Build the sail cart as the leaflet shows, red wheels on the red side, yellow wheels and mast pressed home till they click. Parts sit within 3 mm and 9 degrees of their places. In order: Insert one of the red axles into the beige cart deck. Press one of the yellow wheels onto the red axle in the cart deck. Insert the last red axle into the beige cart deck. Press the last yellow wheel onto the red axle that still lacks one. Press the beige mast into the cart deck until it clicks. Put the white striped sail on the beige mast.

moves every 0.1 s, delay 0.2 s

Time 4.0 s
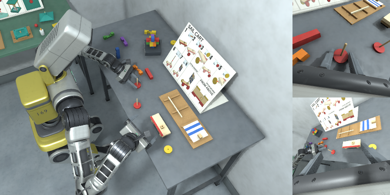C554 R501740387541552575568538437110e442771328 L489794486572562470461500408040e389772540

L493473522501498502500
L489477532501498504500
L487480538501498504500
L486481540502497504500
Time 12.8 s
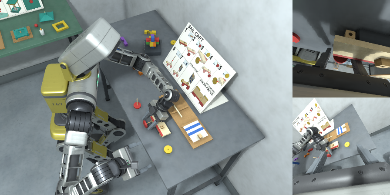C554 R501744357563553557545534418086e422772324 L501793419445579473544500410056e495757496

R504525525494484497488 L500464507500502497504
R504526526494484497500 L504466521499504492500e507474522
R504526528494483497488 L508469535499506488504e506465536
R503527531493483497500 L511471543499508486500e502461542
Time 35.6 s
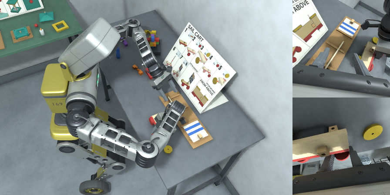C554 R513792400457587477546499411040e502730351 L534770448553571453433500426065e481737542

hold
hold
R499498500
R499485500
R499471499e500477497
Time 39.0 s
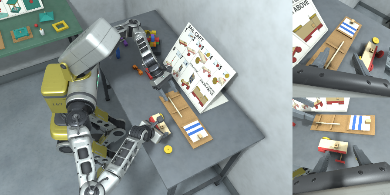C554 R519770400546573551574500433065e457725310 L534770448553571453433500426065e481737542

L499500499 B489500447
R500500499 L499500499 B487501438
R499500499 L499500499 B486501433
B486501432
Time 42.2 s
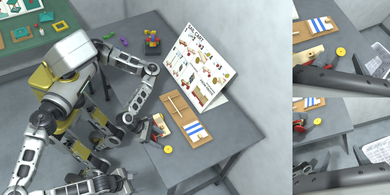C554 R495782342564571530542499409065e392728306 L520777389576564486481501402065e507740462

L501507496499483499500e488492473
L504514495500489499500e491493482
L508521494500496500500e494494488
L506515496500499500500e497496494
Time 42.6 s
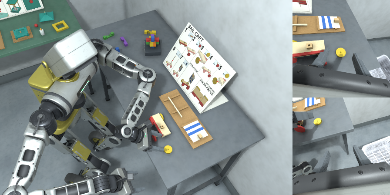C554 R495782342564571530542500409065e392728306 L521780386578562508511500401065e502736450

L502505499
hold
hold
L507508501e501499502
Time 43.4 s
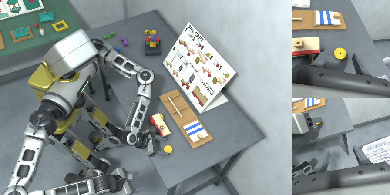C554 R495782342564571530542500409065e392728306 L526788385578561510513500401065e500735447

L507511501
L504507501
L502503500
hold
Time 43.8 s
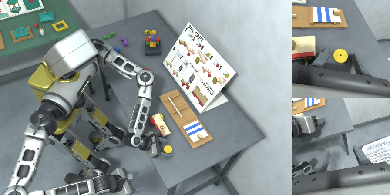C554 R495782342564571530542500409065e392728306 L530794386578561510513500401065e500737447

hold
L499500500500500500460
L499500500500500500460
L500500500500500500460
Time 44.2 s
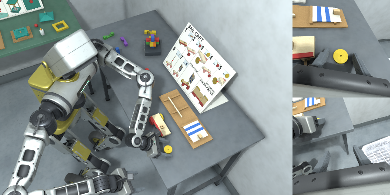C554 R495782342564571530542500409065e392728306 L531795386578561510513500401065e500737447

L500500500500500500490
L500500500500500500490
L500500500500500500490
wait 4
L501485500
L502472500499500501500
L504473502498499505500
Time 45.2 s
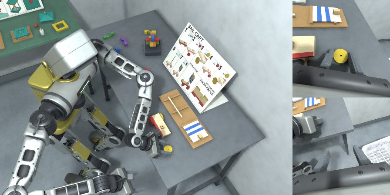C554 R495782342564571530542500409065e392728306 L530794386578561510513500401041e500737447

R501500504500500500487 L506482504498499510500
R504502521500500501500 L506489504497498514500
R507504541500499501487 L506492504495497516500
R509506550500499501500 L507494504495497517500
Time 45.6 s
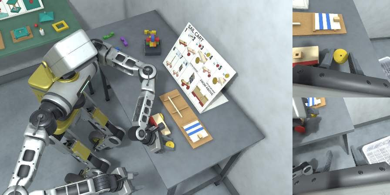C554 R495782342564571530542500409053e392728306 L532785387573568509513499401041e503731451

R509506550499499502486e538503501 L507494505495497517500
R508505550 L506495506495497517500
R509504550499500501487 L506496506495497517500
R509505550500500502500 L505498507495497517500
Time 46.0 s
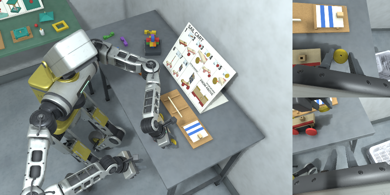C554 R499785362562572530543500410026e406730307 L534781388554584506519496402041e506729457

R509505549500500501488 L504498507495497517500
R509507547500499501500e544513519 L503499508495497517500
R510509543500499501500e541512521 L501500509495497517500
R511514529e529513518 L501501510495497517500
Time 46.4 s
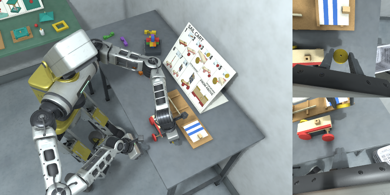C554 R502787384561574529544500410000e425736312 L537780391530595501525493403041e508730462

R510517515 L501502510495497518500
R506512505 L501503511495497517500
R502504501500500500500 L500504512495497517500
L500504513495497517500
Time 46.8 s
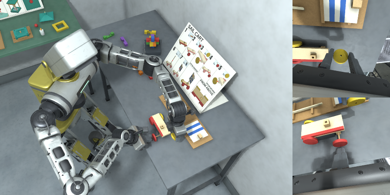C554 R507793398560574530544500410000e438741319 L537780396501600493532493405041e509732466

L500505514495497517500
L500506515496498517500
L500507516496498517500
L500508516495497517500
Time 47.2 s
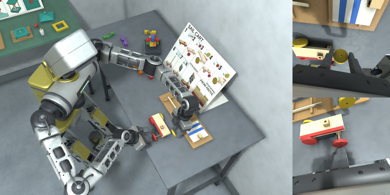C554 R507794397560574530544500410000e438742320 L537783402476596484537494407041e509736469

L500508516495497517500
L499508514496497516500
L498510511497498514500
L496515506498499509500
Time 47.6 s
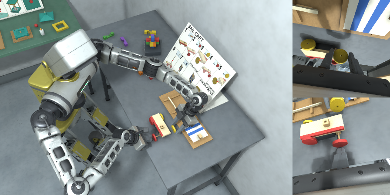C554 R507793398560574530544500410000e438742320 L537785408456587477542497409041e509739470

L495519502
L497514501
hold
hold
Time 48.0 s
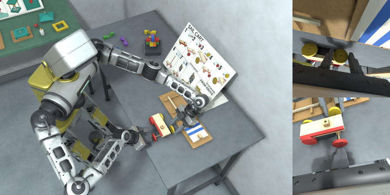C554 R507793397560574530544500410000e438742320 L535793411444579473544500410041e508742468

L500500500
R501500500
R504499502 L499500499
R508499504
R510499504
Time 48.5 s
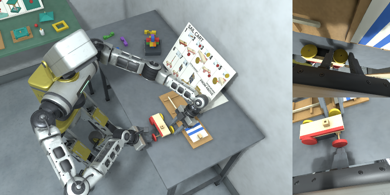C554 R508793397560574530544500410000e438742320 L535793411445579473544500410041e508743468

R510499504
R509500504
R509500504
R509500504
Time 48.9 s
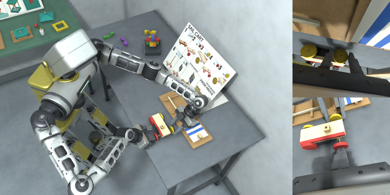C554 R512793400560574530544500410000e441742322 L535793411445579473544500410041e508743468

R509500504
hold
hold
hold
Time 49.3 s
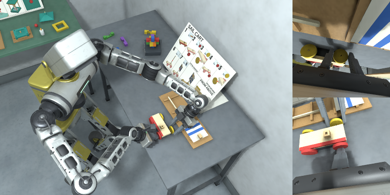C554 R515793401560574530544500410000e444742324 L535793411445579473544500410041e508743468

hold
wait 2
L500500500500501501500
L498500499
L495500498500500500500
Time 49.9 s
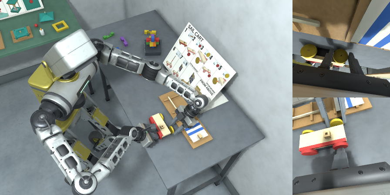C554 R515793401560574530544500410000e445742324 L535793411445579473544500410041e508743468

L495500498
L495500498
R501500500 L495500497
R502500501 L495500498
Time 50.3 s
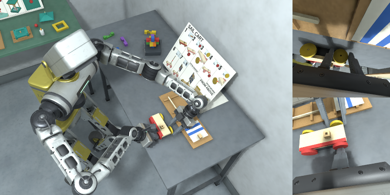C554 R515793401560574530544500410000e445742324 L534793411444579474543500410041e507744469

L497500499
hold
hold
R500499500 L500500499
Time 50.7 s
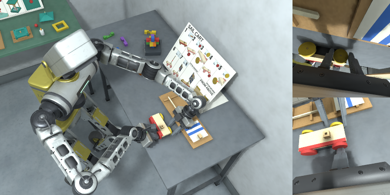C554 R515793401560575530544500410000e445742325 L532793410445579473544500410041e508745471

R498499499 L501500500
L502500501
hold
hold
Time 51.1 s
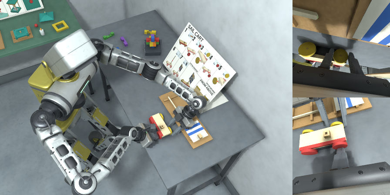C554 R515793401560574530544500410000e444742324 L533793410444579473543500410041e508745470

hold
R493491495 L500500500500500500515
R487482489500500500532e488486487 L501497500
R491481486500501499500e487486487 L504485502
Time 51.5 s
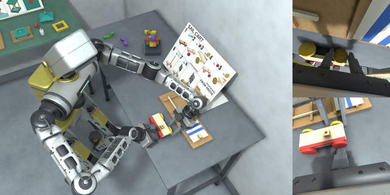C554 R515793401560574530544500410000e444742324 L533793410444579473543500410042e508744470

R499485486501501498540e488491490 L508473504
R504486485502501497534e488493491 L509471508499502498500
R506487484501501497500 L507476510498504495500
R504492490501501498500 L505486512497508492500
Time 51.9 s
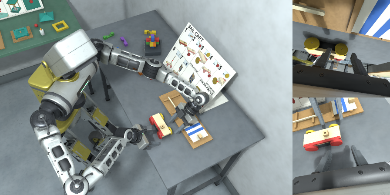C554 R512785395562573530543500410066e439737319 L535785411445579473543500410056e508741470

L503494513496511488497
L501499514495512486500
L501500515495512486500
L501500514495512487500
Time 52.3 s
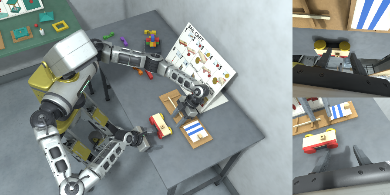C554 R513782391564571530542501409066e436736317 L537780416452584476532491406053e510739477

L501500514495512487497
L501500514495513487500
L501499514495513486500
L501499514495512486500
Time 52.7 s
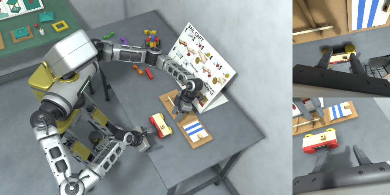C554 R513782391564571530542500409066e436736317 L537780423468592477509478403050e510740490

L501499514495512487497
L501499514495512487500
L501499513495512486500
L501498513495512486500
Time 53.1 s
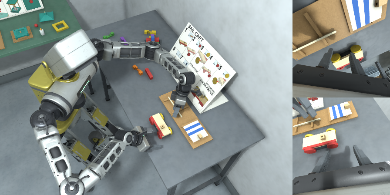C554 R513782391564571530542500409066e436736317 L538779429483595475485472405047e509740501

L501498513495512486497
L501498513495512487500
L501498513495512487500
L501498513495512486500
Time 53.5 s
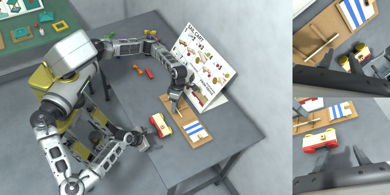C554 R513782391564571530542500409066e436736317 L538779435499595469462471412044e505741512

L501498513495512486497
L501498513495512486500
L500498513495513487500
L500497513495512487500
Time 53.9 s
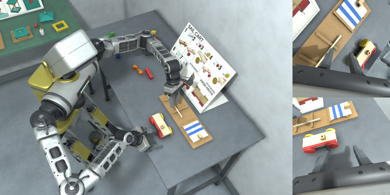C554 R513782391564571530542500409066e436736317 L538778441512591461441476423041e499741523

L501497512495512486497
L500498511495512486500
L500498510495512487500
L500498509495512487500
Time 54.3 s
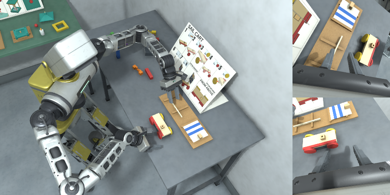C554 R513782391564571530542500409066e436736317 L539776446523585452423485438038e492740534

L501501507495512487500
L502511504497508491500
L503519501498504495500
L502514500499502498500
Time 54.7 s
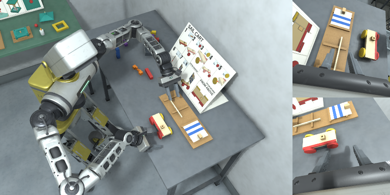C554 R513782391564571530542500409066e436736317 L539777450529576442412498453038e484738542

L500505501
hold
hold
L503509494
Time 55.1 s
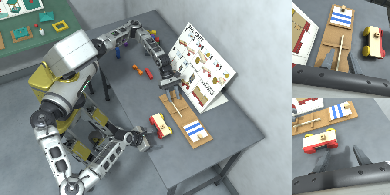C554 R513782391564571530542500409066e436736317 L539781450530574440411500455038e483739543

L505518488
L505521488
L504518491
L503514493
